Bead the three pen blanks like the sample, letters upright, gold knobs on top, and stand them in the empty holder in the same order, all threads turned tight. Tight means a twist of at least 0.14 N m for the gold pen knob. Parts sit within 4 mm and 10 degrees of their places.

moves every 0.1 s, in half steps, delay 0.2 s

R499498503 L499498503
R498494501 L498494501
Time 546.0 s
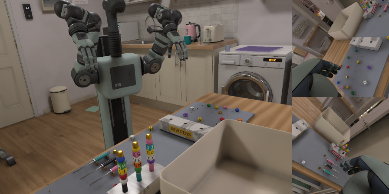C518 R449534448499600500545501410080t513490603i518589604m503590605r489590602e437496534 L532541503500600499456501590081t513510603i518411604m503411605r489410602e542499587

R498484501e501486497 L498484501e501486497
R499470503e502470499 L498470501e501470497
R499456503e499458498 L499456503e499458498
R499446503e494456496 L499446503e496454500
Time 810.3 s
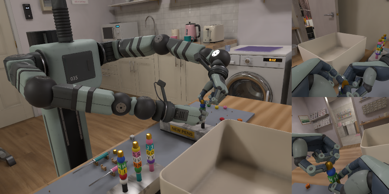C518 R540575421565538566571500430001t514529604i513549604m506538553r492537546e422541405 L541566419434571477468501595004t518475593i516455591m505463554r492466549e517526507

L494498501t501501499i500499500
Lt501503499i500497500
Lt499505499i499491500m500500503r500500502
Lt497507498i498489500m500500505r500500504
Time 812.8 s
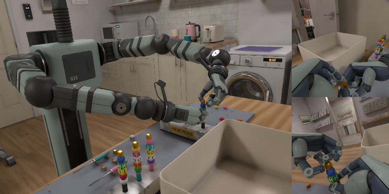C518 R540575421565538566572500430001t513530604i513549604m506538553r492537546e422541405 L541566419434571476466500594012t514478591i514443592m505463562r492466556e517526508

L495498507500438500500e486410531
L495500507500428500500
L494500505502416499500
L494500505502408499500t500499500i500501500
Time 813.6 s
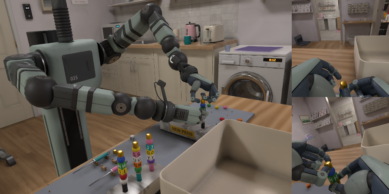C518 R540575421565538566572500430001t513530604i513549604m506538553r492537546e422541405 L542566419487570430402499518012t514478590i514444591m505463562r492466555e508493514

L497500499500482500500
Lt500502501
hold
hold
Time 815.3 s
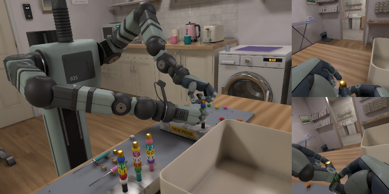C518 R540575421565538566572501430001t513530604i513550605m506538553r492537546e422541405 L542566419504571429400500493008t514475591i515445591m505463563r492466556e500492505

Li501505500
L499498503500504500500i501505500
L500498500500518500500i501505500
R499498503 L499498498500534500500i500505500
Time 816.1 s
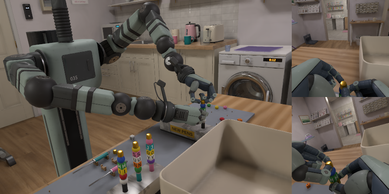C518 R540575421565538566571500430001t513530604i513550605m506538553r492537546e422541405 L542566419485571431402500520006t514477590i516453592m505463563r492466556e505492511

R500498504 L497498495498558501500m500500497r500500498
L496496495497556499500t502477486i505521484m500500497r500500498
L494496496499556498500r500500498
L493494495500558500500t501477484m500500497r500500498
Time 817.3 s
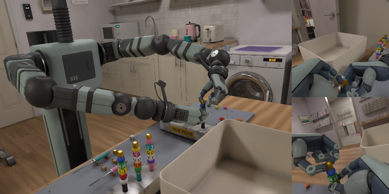C518 R540575421565538566571500430002t514529604i514549604m506538553r492537546e422541405 L541566419434571476467501594003t518474592i516455591m505463554r492466548e517526507

hold
L493498499501500502500t500501500i500499500
Lt500501499i500499500
Lt500504499i499496500
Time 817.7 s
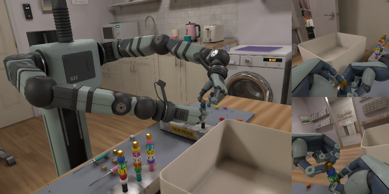C518 R540575421565538566571500430001t513530604i514550604m506538553r492537546e422541405 L541566419433571476467501595005t518476592i516453591m505463555r492466549e517526507

Lt499506500i499491500m500500503r500500502
Ri508466477 Lt497507500i498488500m500500505r500500504
Lt497503499m500500505r500500505
Lt497500498m500500504
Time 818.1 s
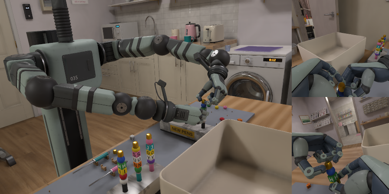C518 R541575421565538566572501430001t513530604i514550605m506538553r492537546e422541405 L541566419433571477467500595013t517481592i515447591m505463556r492466550e517527507

Lm500500503
Lt499496499i500503500r500500501
R496498500 L497498504t500496499i501504499
L499498503t499500500i500500501
Lt500498501i500501501
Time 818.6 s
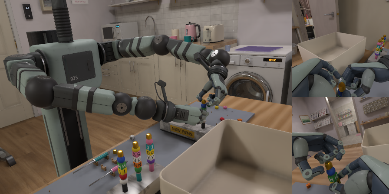C518 R541575421565538566572501430001t513530604i513550605m506538553r492537546e422541405 L541566418433570477467500594017t514481590i514441591m505463562r492466555e516527507

Lt500493498i501507497m500500499r500500499
Lt500501500i500501500m500500501r500500501
Lt500501500
R496498502 Lt500502501m500500501r500500501
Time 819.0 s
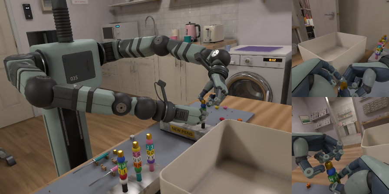C518 R541575421565538566572501430001t513530604i513550605m506538553r492537546e422541405 L541566418433571477467500594012t514478590i514444591m505463562r492466555e516527506

L495498504
L494498505
hold
hold
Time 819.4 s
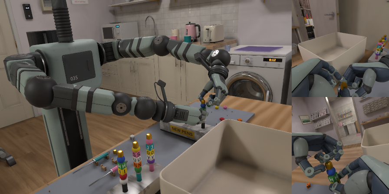C518 R540575421565538566572501430001t513530604i513550605m506538553r492537546e422541405 L541566419433570477467500594013t514478590i514443592m505463563r492466556e516527507

hold
hold
R499498503t505531484i506472485
Rt501511496i502490496
Rt500499500i500501500
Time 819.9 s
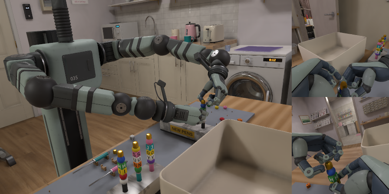C518 R540575421565538566572500430001t513530604i513550605m506538553r492537546e422541405 L541566419433570477467500594012t514478591i514443592m505463563r492466556e517527507

hold
Rt500499500
Ri500500499
Rt500498500i500502500
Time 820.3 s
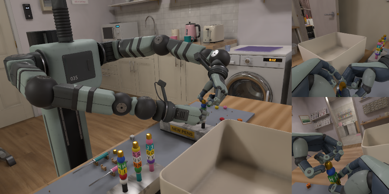C518 R541575421565538566572500430004t513528604i513553605m506538553r492537546e422541405 L541566419433571477467500594012t514478591i514443592m505463563r492466556e517527507

Rt500492499i500507500m500499502r500499502
Rt500487499i500511500m500499503r500498505
Rt500491500i500508500m500500506r500498506
Rt500496501i500503501m500500505r500498506
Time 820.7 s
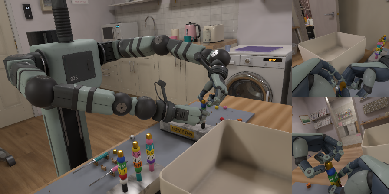C518 R541575421565538566572500430010t513524604i513556605m506538553r492536547e422541405 L541566419433570477467500594012t514478591i514443592m505463563r492466556e517527507

Rm499500505r500499504
Ri500498500m499499504r500500503
R496498502
hold
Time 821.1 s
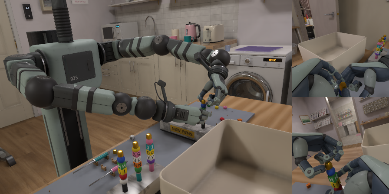C518 R541575421565538566572500430019t513517605i513562606m505537560r492534554e422541405 L541566419433570477467500594012t514478591i514443592m505463563r492466556e517527507

Rm500500501
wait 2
R481494485
R465490468
R460492464e465502479
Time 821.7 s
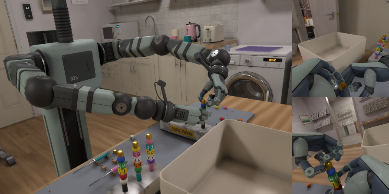C518 R540575421565538567572501430018t513518605i513561605m505536562r492534555e422541405 L541566419433570477467500594012t514478591i514443592m505463563r492466556e517527507

R466494470
R479498484
L495498504
hold
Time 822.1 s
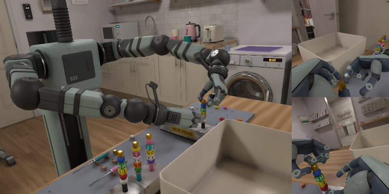C518 R533574414565538566571500430018t513518605i513561605m505536562r492534555e415541400 L541566419433571477467500594012t514478591i514443592m505463563r492466556e517527507

hold
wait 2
Rt500497500i499504501
Rt500489501i499513502
Rt500479500i500521500
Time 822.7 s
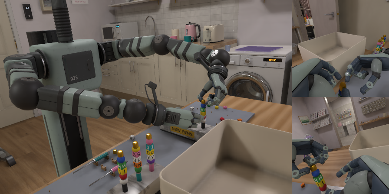C518 R533574414565538566572500430018t513518605i513561605m505536562r492534555e414540400 L541566419433571477467500594012t514478591i514443592m505463563r492466556e517526507

Rt500475499i500523498
Rt500481498i500516497
Ri500509498
hold
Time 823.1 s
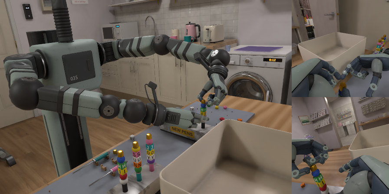C518 R533574414565538566572500430046t513500606i513580606m505536562r492534555e414540400 L541566419433571477467500594012t514478591i514443592m505463563r492466556e517526507

hold
R469502495494500505500t500505501i500498501 L505476506
R438508490487500511500t500509500i500494502 L514456515499500498500
R407510483483500515500t500511496i500491500 L505452542503500492500
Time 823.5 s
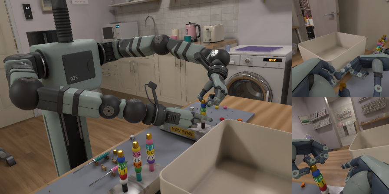C518 R533574414565538566572500430060t513490603i513589604m505536562r492534555e414540400 L541566419433571477467500594012t514478591i514443592m505463563r492466556e517526507

R391514481480498518500t500512490i500489495 L492460571505500487500
R381516479477498522500t500511487i500490489 L482468597506498484500
R378518481478498524500t500510490i500491487e411472481 L480474610507498481500e476382569
R374520478476498525500t500510495i500491491 L479476617507498479500
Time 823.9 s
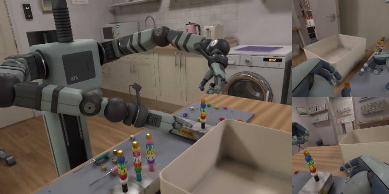C518 R516577410560552561572499430043t513502601i513579605m505536562r492534555e400534393 L543558427437574478467500594012t514478591i514443592m505463563r492466556e518514515

R373522477476498525500t501510498i501490496 L477478618509498478500
R373522477476498525500t500506499i501490499 L475478619510498480500
R372520478476498525500i501495500 L478476620510500480500e436422551
R375520480476498525500t500501500i501495500 L478478615509500478500
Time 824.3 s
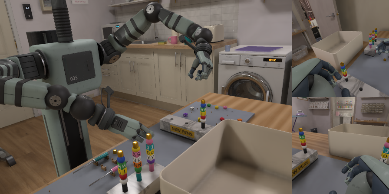C518 R489582405549571551572500431024t513514591i513566592m505536562r492534555e379528390 L539553451449584480465501594012t514478591i514443592m505463563r492466556e510489530

R380520480476498525500 L479480608508498480500
R400518482481498520500i500497500 L483482588508500485500
R428512488485498514500t501503500 L488488563506500488500
R462508494491498509500t500502499i500496499 L494494534504500494500
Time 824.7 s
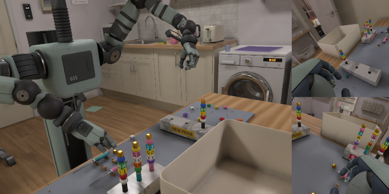C518 R462587399535586537573500432017t513518591i514559592m505536562r492534555e359525393 L535549475463592484463501593012t514478591i514443592m505463563r492466556e495473542

R488502497t500499500i500499500
Rt500501500 L502500504
Ri500501500
Ri500501500
